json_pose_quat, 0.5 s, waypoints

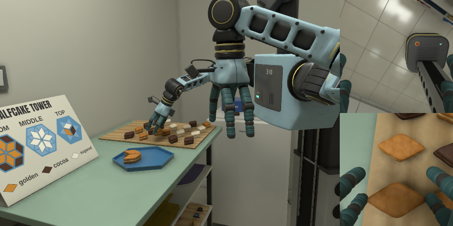R 481 -405 73, 44 -19 -88, -39 -92 0, 70, tips 19 -43 131, 19 43 131, -19 44 131, -19 -45 131. L 360 337 271, 0 0 -100, 0 -100 0, 112, tips 19 66 131, 19 -66 131, -19 -66 131, -19 66 131. Base. Camera 545 885 419, -11 -97 -21, -99 12 -4
{"right": {"position": [0.481, -0.405, 0.073], "rotation": [0.050, 0.950, -0.192, 0.243], "gripper": 0.070, "thumb": [0.019, -0.043, 0.131], "index": [0.019, 0.043, 0.131], "middle": [-0.019, 0.044, 0.131], "ring": [-0.019, -0.045, 0.131]}, "left": {"position": [0.360, 0.337, 0.271], "rotation": [0.000, -1.000, 0.000, 0.001], "gripper": 0.112, "thumb": [0.019, 0.066, 0.131], "index": [0.019, -0.066, 0.131], "middle": [-0.019, -0.066, 0.131], "ring": [-0.019, 0.066, 0.131]}, "base": [0.000, 0.000, 0.000]}

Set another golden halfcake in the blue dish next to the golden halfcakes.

{"right": {"position": [0.496, -0.348, 0.091], "rotation": [0.039, 0.958, -0.150, 0.244], "middle": [-0.019, 0.038, 0.131], "ring": [-0.019, -0.039, 0.131]}}
